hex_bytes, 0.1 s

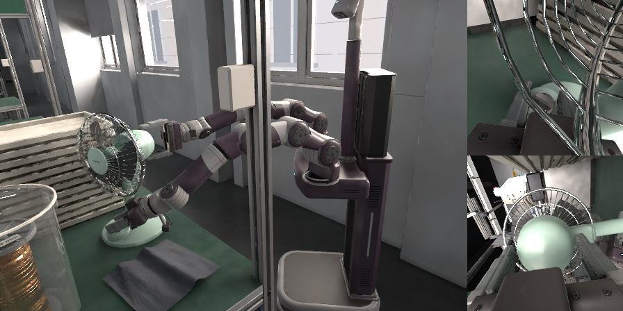R -303 294 969, -74 -1 -67, -1 100 -1, 94. L -393 505 823, -89 44 10, 11 0 99, 42. Camera 563, -2 34 94, 100 6 0

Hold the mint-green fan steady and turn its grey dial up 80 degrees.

8008008008008008000008058018058008008008E7
